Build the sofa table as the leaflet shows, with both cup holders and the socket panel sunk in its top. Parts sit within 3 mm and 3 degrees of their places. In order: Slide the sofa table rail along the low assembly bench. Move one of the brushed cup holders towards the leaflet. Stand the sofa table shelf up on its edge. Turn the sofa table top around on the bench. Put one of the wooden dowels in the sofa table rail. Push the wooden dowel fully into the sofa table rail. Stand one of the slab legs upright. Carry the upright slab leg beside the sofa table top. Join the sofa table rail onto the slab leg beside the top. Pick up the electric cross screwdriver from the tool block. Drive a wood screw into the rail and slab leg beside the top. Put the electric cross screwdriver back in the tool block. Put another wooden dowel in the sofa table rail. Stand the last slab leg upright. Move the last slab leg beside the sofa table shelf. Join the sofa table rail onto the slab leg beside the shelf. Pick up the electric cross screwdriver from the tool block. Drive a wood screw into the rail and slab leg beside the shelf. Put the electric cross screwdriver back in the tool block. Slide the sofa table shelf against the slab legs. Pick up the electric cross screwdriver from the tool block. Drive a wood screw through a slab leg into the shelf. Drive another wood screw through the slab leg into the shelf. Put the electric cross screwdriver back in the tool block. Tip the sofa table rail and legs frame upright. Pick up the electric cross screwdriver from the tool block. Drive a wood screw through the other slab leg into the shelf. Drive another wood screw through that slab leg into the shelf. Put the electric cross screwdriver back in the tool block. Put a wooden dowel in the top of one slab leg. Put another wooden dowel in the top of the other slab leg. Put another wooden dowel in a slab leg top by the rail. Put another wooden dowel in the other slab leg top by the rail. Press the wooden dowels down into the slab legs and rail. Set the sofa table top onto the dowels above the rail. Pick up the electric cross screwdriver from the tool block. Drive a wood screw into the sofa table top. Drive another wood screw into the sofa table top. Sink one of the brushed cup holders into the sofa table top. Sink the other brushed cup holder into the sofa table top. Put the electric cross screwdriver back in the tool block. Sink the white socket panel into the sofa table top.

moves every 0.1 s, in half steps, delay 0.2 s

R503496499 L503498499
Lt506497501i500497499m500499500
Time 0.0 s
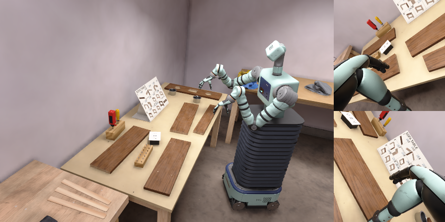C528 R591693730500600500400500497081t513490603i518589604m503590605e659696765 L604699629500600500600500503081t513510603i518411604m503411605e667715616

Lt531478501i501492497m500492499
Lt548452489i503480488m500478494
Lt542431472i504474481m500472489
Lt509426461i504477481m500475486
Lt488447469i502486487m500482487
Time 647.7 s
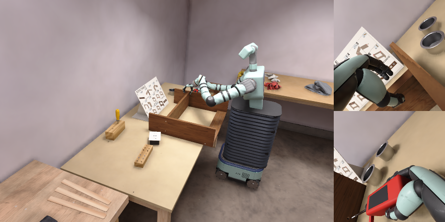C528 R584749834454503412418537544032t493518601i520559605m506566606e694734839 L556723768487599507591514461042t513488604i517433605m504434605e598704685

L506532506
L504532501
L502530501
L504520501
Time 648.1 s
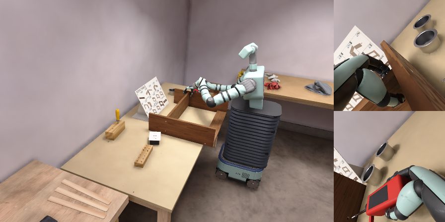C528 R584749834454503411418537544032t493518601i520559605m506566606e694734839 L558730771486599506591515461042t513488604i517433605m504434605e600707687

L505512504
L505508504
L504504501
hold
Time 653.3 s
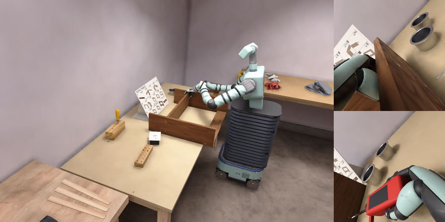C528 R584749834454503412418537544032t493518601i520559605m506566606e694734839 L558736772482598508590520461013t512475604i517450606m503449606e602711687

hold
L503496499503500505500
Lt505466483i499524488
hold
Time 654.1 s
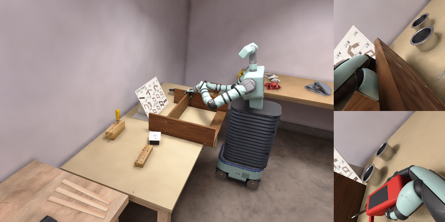C528 R584749834454503411418537544032t493518601i520559605m506566606e694734839 L558736772481598509590521461013t513475604i518450606m505449606e602711687

R495494482499502502500
R497494482
R498496487
R500496494498500499500
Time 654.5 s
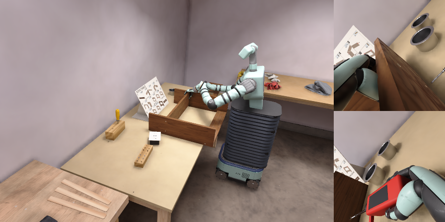C528 R583749831453501412418537544032t493518601i520559605m506566606e694735837 L558736772481598509590521461013t513475604i518450606m505449606e602711687

hold
hold
R501494498t508521496i498493498m500486496
hold
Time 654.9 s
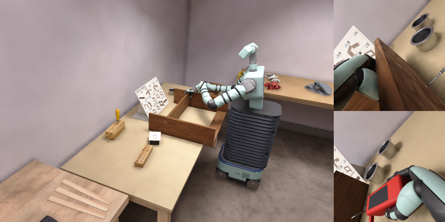C528 R582749830453501412418537544032t493518601i520559605m506566606e693735836 L558736772481598509590521461013t513475604i518450606m505449606e602711687

R499496496
R498496493m499488497
R499494491
R501494492
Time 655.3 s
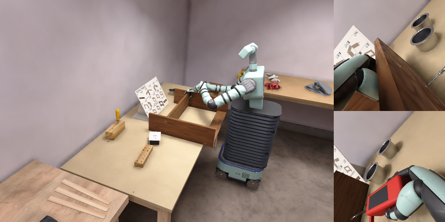C528 R582749829453501412418537544032t493518601i519559605m507566606e693735836 L558736772481598509590521461013t513475604i518450606m505449606e602711687

R500496494
R500496494
R500496494
R500496494
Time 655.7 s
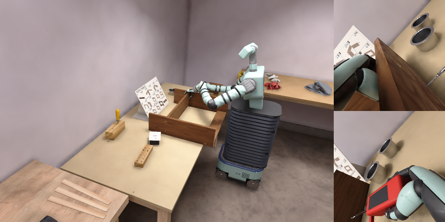C528 R581749828453501412418537544032t493518601i519559605m507566606e693735836 L558736772481598509590521461013t513475604i518450606m505449606e602711687

hold
hold
hold
R502494494 Lt506466483
R499494491
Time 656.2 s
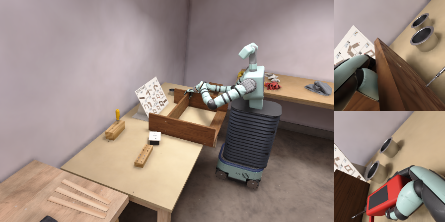C528 R581749827453501412418537544032t493518601i519559605m507566606e692736835 L558736772481598509590521461013t513475604i518450606m505449606e602711687

R497496489
R497496489
R499496489
R499496491
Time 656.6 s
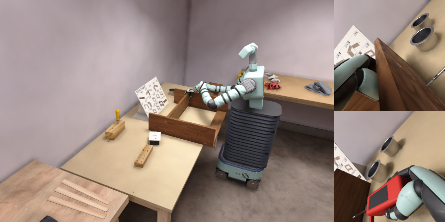C528 R580749825453501412418537544032t493518601i519559605m507566606e692736835 L558736772481598509590521461013t513475604i518450606m505449606e602711687

hold
hold
hold
R501494496
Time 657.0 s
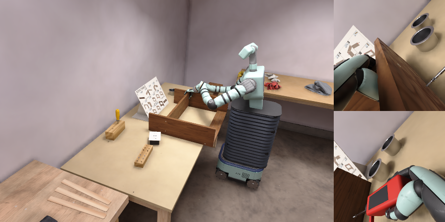C528 R580749824453501412418537544032t493518601i519559605m507566606e692736834 L558736772481598509590521461013t513475604i518450606m505449606e602711687

R500496494 L502496501
R501496492
R499496491 L503496503t507464481i498525487
R497496489 Lt508460477i498528485m499516492
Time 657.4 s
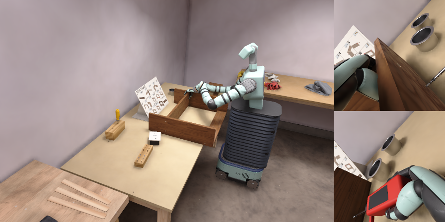C528 R579749824453501412418537544032t492518601i519559605m507566606e691736834 L558736772481598509590521461013t513475604i518450606m505450606e602711687

R497494484 L504496506t508457472i498530482m500517490
Lt509456470i497531481
R497496484 Lm505516491
R497496484
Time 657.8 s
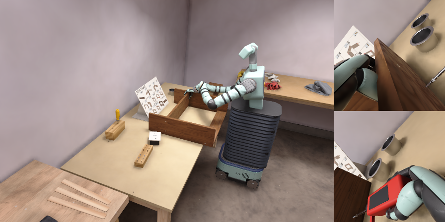C528 R579749823452501412419537545032t492518600i519559605m507566606e691736834 L558736773481598509590521461012t511475604i518450605m499450605e602711687

hold
hold
R497496484 Li498532481m501518490
hold
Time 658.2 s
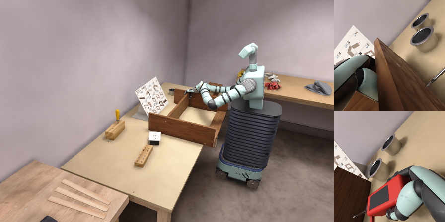C528 R579749823452501412419537545032t491518600i519559605m507566606e691736834 L558736773481598509590521462012t512475604i518450606m503450606e602712687

R497496484
hold
R497494484
hold
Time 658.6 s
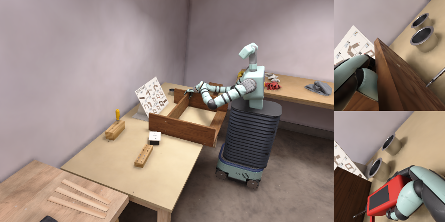C528 R579749823452501412419537545032t491518600i519559605m507566606e691736834 L558736773481598509590521462012t512475604i517450606m504450606e602711687

R497496484
R495496484
hold
hold
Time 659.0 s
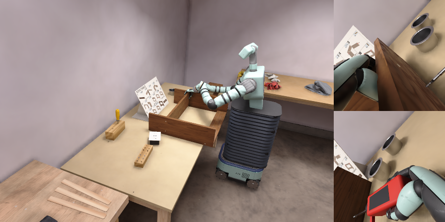C528 R579749823452501412419537545032t491518600i519559605m507566606e691736833 L558736773481598509590521461012t512475604i517450606m504450606e602711687

hold
hold
R497496482
hold
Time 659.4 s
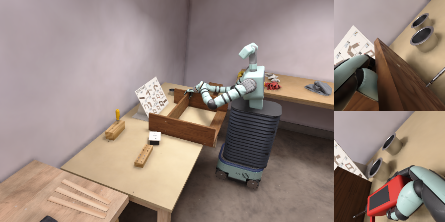C528 R579749823453501412418537545031t491518600i519559605m507566606e691736833 L558736773481598509590521461012t512475604i517450606m504450606e602711687

hold
R495494484
hold
R497496484t511521497m497487497
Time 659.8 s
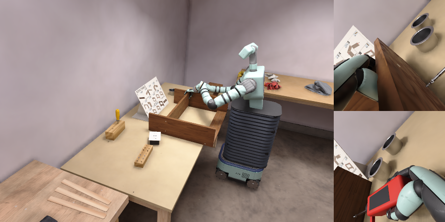C528 R579749822452501412418537545031t491518600i519559605m507566606e691736833 L558736773481598509590521461012t512475604i517450606m504450606e602711687

hold
hold
R497496484
R495496482
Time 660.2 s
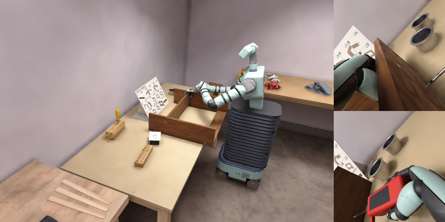C528 R579749822452501412418537545032t491518600i519559604m506566606e691736833 L558736773481598509590521461012t512475604i517450606m504450606e602711687

hold
R495494482t522524497i499493498m498486497
hold
R495496482
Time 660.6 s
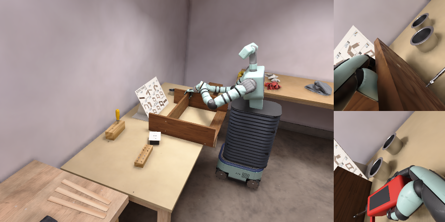C528 R579749822452501412418537545032t491518600i519559604m506566606e691736833 L558736773481598509590521461012t512475604i517450606m504450606e602711687

hold
hold
R494494481
hold
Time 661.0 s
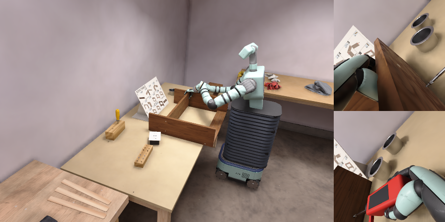C528 R579750822453502412418537544033t494517601i519559604m505566606e691736833 L558736773481598509590521462012t512475604i517450606m504450606e602711687

hold
hold
hold
R495494482
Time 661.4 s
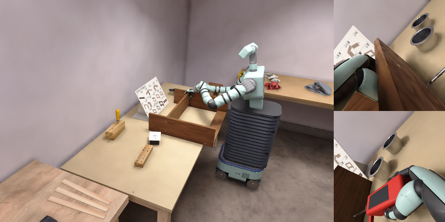C528 R579750822453502412418537544033t494517601i519560604m505566606e691736833 L558736773481598509590521462012t512475604i517450606m504450606e602711687

hold
hold
R494494481
hold
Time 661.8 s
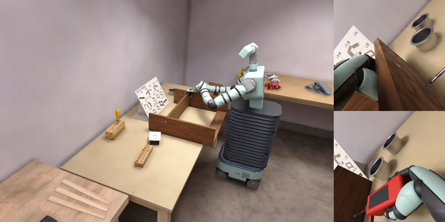C528 R579749822453502412418537544033t494517601i519560604m505566606e691736833 L558736773481598509590521462012t512475604i517450606m504450606e602711687

hold
hold
hold
hold
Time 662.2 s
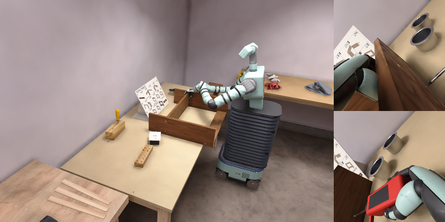C528 R578749821453502412418537544033t494517601i519560604m505566606e691736833 L558736773481598509590521462012t512475604i517450606m504450606e602711687

hold
R494494481
R494494479
R494494479
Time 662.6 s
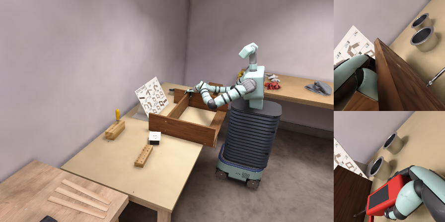C528 R578749821453502412418537544033t494517601i519560604m505566606e690736833 L558736773481598509590521462012t512475604i517450606m504450606e602711687

hold
hold
R494494479
hold
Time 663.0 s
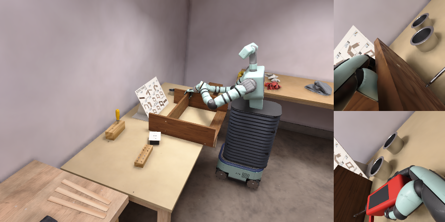C528 R578749821453502412418537545033t494517601i519560604m505566606e690736833 L558736773481598509590521462012t512475604i517450606m504450606e602711687

hold
hold
R492494479
hold
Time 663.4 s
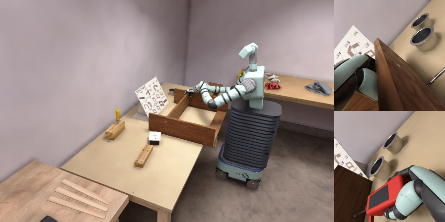C528 R578749821453502412418536545033t494517601i519560604m505566606e690736833 L558736773481598509590521462012t512475604i517450606m504450606e602711687

hold
hold
hold
hold
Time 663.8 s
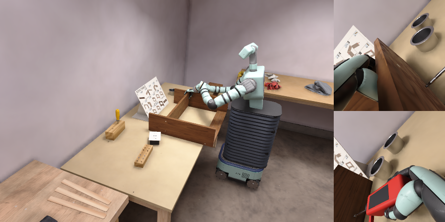C528 R578749821453502412418536545033t494517601i519559604m505566606e690736833 L558736773481598509590521462012t512475604i517450606m504450606e602711687

hold
R494494479
hold
hold
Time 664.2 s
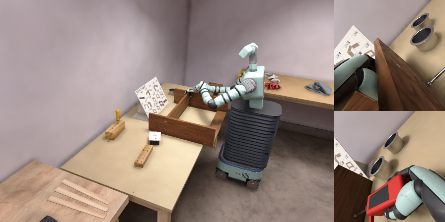C528 R578749821453502412418536545033t494517601i519559604m505566606e690736833 L558736773481598509590521462012t512475604i517450606m504450606e602711687

R492494479
hold
hold
hold
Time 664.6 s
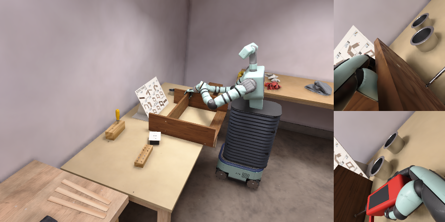C528 R578749820453502412418536545033t494517601i519559604m505566606e690736833 L558736773481598509590521462012t512475604i517450606m504450606e602711687

hold
R493494477
hold
hold
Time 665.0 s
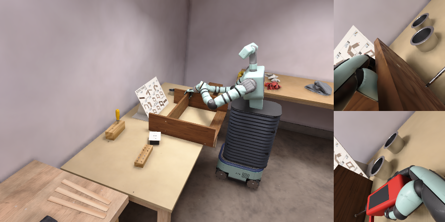C528 R578749820453502412418536545033t494517601i519559604m505566606e690736833 L558736773481598509590521462012t512475604i517450606m504450606e602711687

hold
hold
hold
R493496477 Lt511456471i498532480
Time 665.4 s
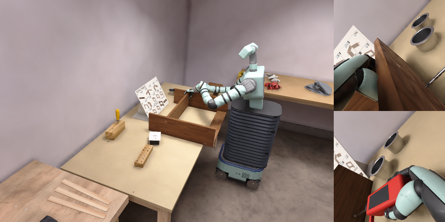C528 R578749820453502412418536545033t494517601i519559604m505566606e690736833 L558736773481598509590521462012t512475604i517450606m504450606e602711687

hold
hold
hold
hold
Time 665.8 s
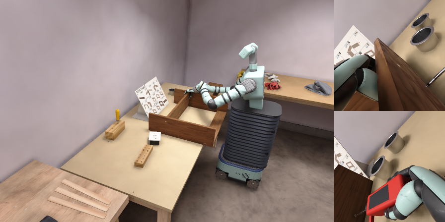C528 R578750820453502412418536545033t494517601i519559604m505566606e690736832 L558736773481598509590521462012t513475604i518450606m504450606e602711687

hold
R492494479
hold
hold
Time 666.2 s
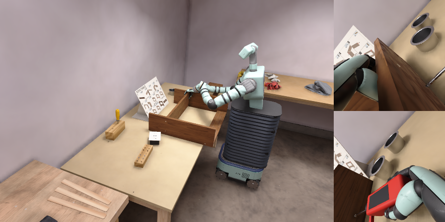C528 R578750820453502412418536545033t494517601i519559604m505566606e690736832 L558736773480598509590521462012t513475604i518450606m504450606e602711687

R493494477
hold
hold
hold
